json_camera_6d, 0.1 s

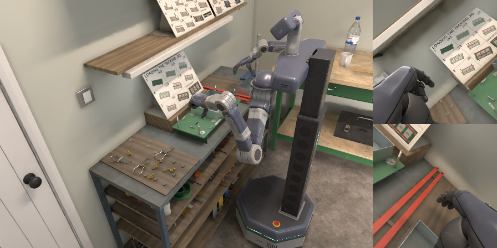R 398 -346 1975, 7 82 57, -91 -19 38, 96, tips 15 -18 120, 21 112 121, 4 112 122, -12 113 118, -28 110 98. L 51 -72 1375, -25 53 81, 61 74 -29, 51, tips 15 -2 124, 14 -92 125, 6 -44 74, -10 -40 66, -21 -39 59. Base. Camera 1038, -7 -82 -57
{"right": {"position": [0.398, -0.346, 1.975], "rotation": [-0.417, 0.543, -0.729, -0.906, -0.186, 0.380], "gripper": 0.096, "thumb": [0.015, -0.018, 0.120], "index": [0.021, 0.112, 0.121], "middle": [0.004, 0.112, 0.122], "ring": [-0.012, 0.113, 0.118], "little": [-0.028, 0.110, 0.098]}, "left": {"position": [0.051, -0.072, 1.375], "rotation": [0.753, -0.421, 0.506, 0.610, 0.736, -0.294], "gripper": 0.051, "thumb": [0.015, -0.002, 0.124], "index": [0.014, -0.092, 0.125], "middle": [0.006, -0.044, 0.074], "ring": [-0.010, -0.040, 0.066], "little": [-0.021, -0.039, 0.059]}, "base": [0.000, 0.000, 0.000]}

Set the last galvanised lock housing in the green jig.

{"right": {"position": [0.430, -0.350, 2.017], "rotation": [-0.542, 0.511, -0.667, -0.837, -0.261, 0.480], "gripper": 0.096, "thumb": [0.015, -0.018, 0.119], "index": [0.021, 0.112, 0.120], "middle": [0.004, 0.112, 0.122], "ring": [-0.012, 0.113, 0.118], "little": [-0.028, 0.110, 0.099]}, "left": {"position": [0.050, -0.073, 1.374], "rotation": [0.753, -0.422, 0.506, 0.610, 0.736, -0.294], "gripper": 0.051, "thumb": [0.015, -0.001, 0.124], "index": [0.014, -0.092, 0.125], "middle": [0.006, -0.044, 0.074], "ring": [-0.010, -0.040, 0.066], "little": [-0.021, -0.039, 0.059]}, "base": [0.000, 0.000, 0.000]}
